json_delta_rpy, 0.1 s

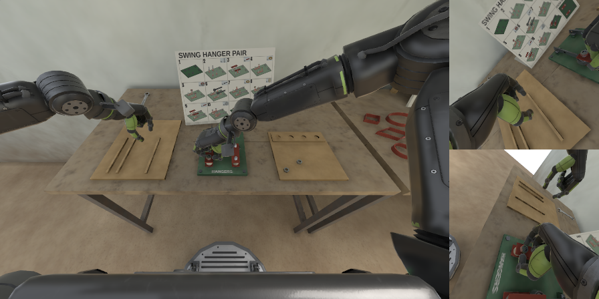R 417 53 38, 0 -1 -100, 26 96 -1, 11, tips 17 28 107, 18 64 108, 7 44 65, -10 42 57, -22 41 52. L 466 266 113, 0 0 -100, -97 26 0, 22, tips 15 -21 124, 15 -72 125, 7 -44 74, -10 -40 66, -21 -39 59. Base. Head 0 50. Camera 100 2 463, 64 0 -77, 0 -100 0

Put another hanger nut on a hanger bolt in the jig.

{"right": {"rotation": {"roll": 0.0, "pitch": -0.2, "yaw": -0.1}, "grip": 0.15, "middle": {"middle_x": 0.0, "middle_y": -0.1, "middle_z": 2.2}}, "left": {"position": {"x": -0.3, "y": 0.3, "z": 0.1}}}
